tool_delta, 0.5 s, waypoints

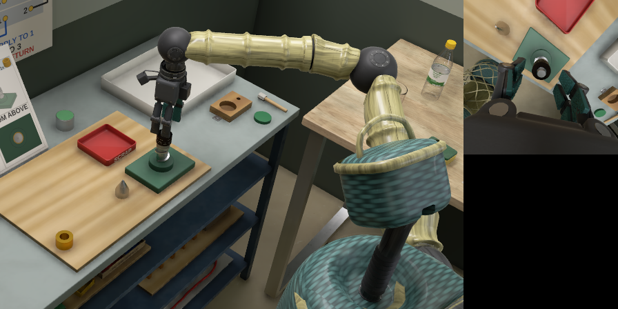R 2 1095 1456, 0 100 0, 30 0 95, 64. Camera 1276, 10 63 77, 99 -16 0

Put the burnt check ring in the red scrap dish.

R501501542500500500494
